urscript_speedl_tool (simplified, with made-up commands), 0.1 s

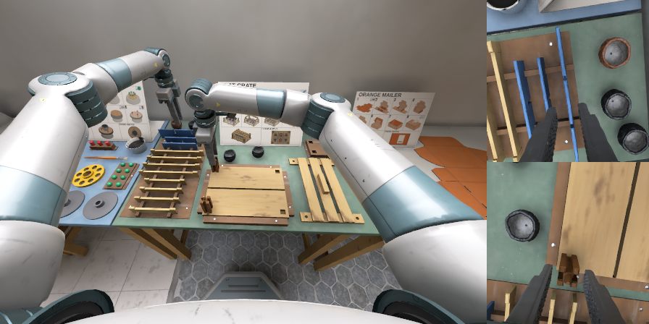R -120 479 442, 0 100 0, -3 0 -100, 44. L -315 461 674, 0 100 0, 3 0 100, 30. Base. Head 0 49. Camera 584, 0 75 66, 100 0 0

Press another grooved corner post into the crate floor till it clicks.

right: speedl(in_tool([0.129, -0.034, -0.171, 0.00, 0.00, 0.00]), a=5)
right: rq_move(167)
left: speedl(in_tool([0.000, 0.000, 0.000, 0.00, 0.00, 0.00]), a=5)
left: rq_move(196)
set_base([0.000, 0.000, 0.00])
set_head([0.00, 0.00])
